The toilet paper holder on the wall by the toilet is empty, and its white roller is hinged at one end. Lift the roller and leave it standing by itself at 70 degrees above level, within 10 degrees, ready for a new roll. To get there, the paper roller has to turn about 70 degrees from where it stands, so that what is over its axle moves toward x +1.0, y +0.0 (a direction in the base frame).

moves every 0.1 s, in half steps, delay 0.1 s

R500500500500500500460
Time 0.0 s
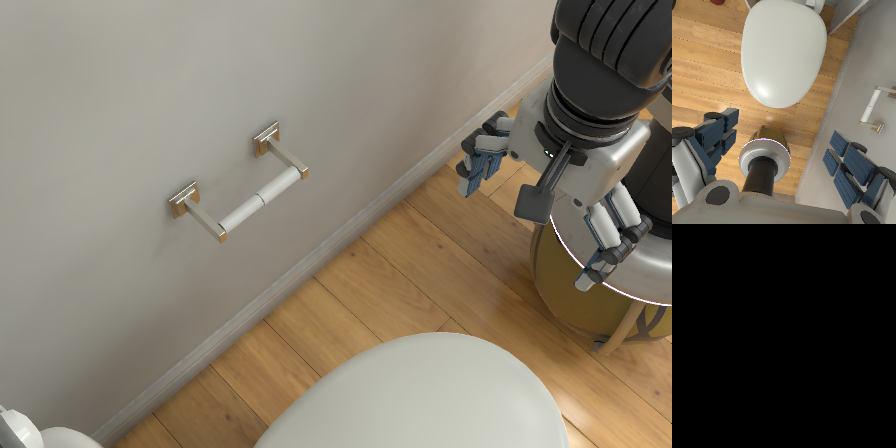C559 R552647337500600500431500572120e595524375

R495504506500500500460
R484512519500500500460
R469524538500500500460
R452536559499500502460
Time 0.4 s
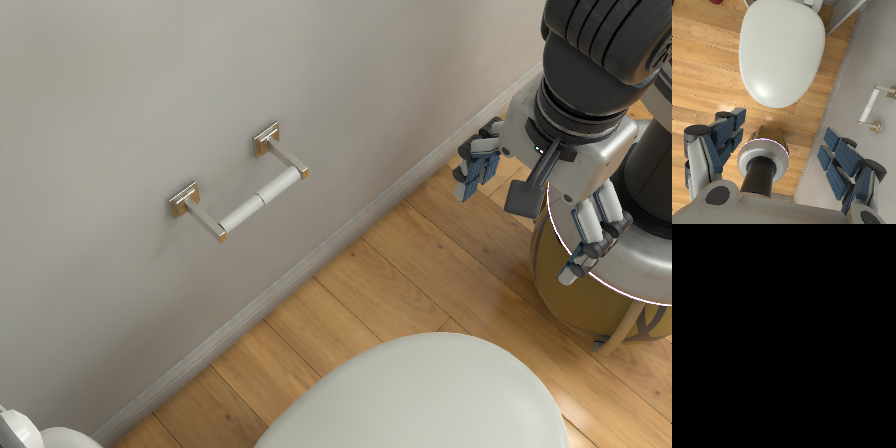C559 R550649339500600500431500572102e594525376

R444544571496500503460
R440548575496500503460
R438550575498500504469
R439550573498500504500
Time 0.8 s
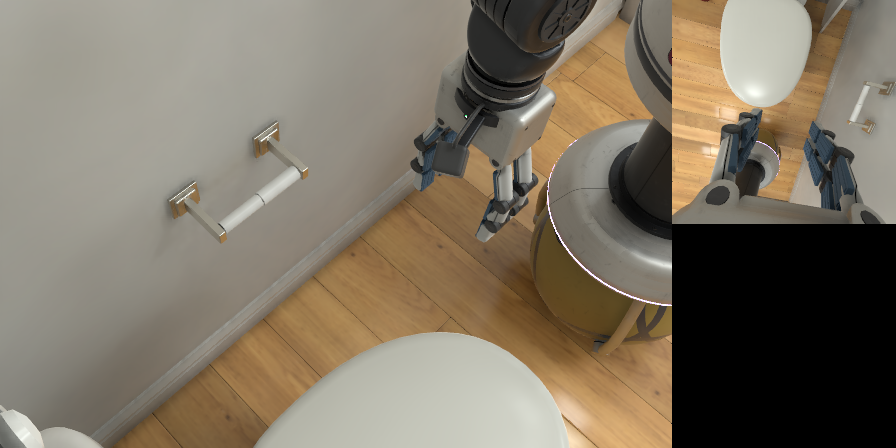C559 R538658354499600498431501572065e585529381

R440552571497500505500
R440552571495500506500
R441554567495500506500
R441556567497500507500
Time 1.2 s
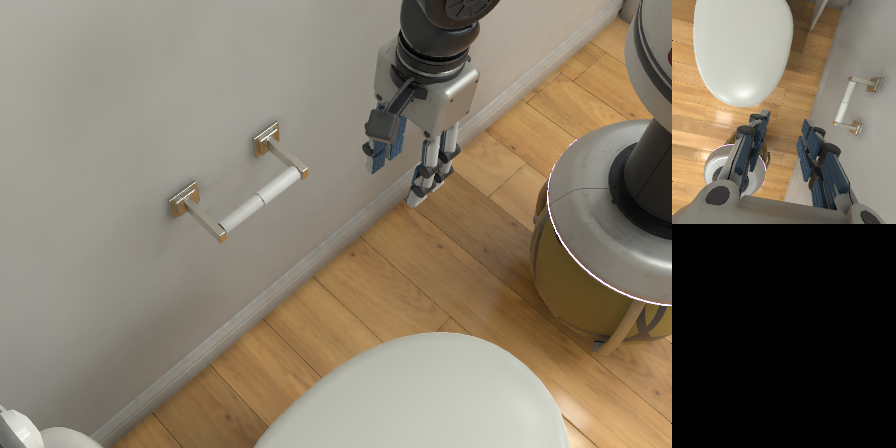C559 R525669369496600495430501572048e574537389

R440558565497500507500
R439560564495500506500
R440564560494500508500
R441568558494498508500
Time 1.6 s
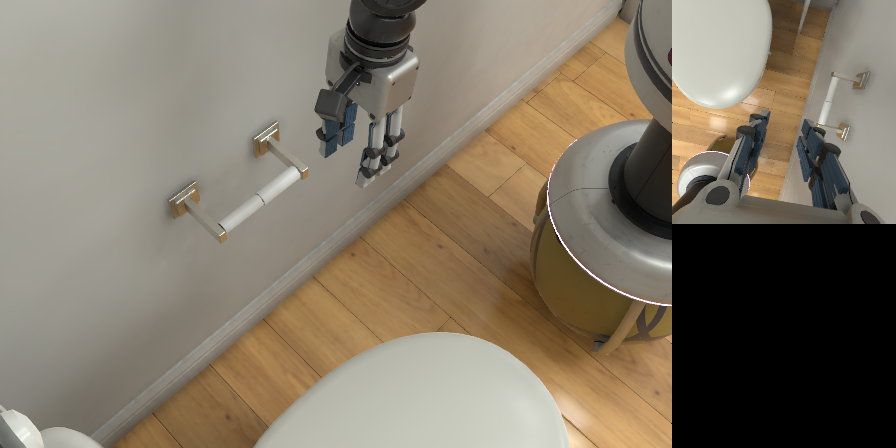C559 R512682383492599491430501572048e564549398

R443570555494500508500
R443574550493500510500
R446578543493500510500
R447582537491500509500
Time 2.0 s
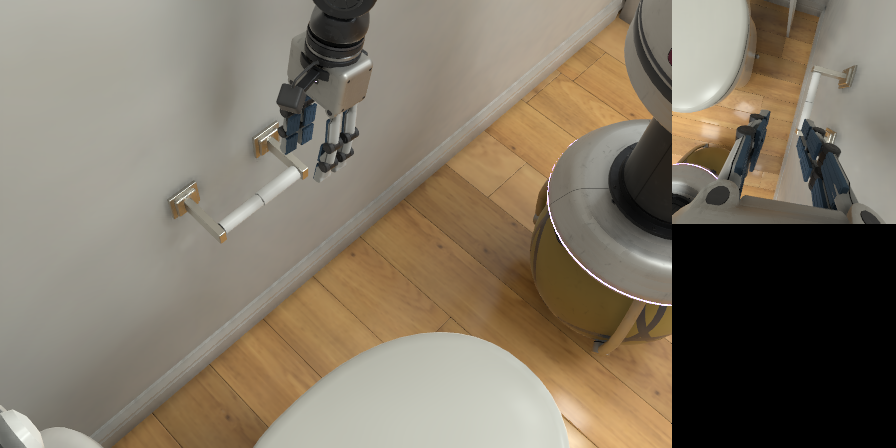C559 R500697394486598486430500571048e557565407

R449588529491500509500
R453594520490500511500
R461590508493500510500
R470580499495500506500
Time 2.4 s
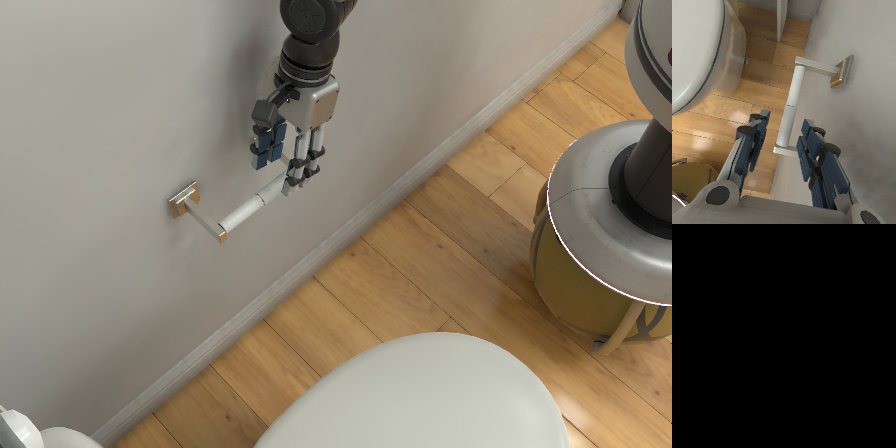C559 R490716400481596480430501571048e554587414

R479564492497500505500
R486544491
R493522492
hold
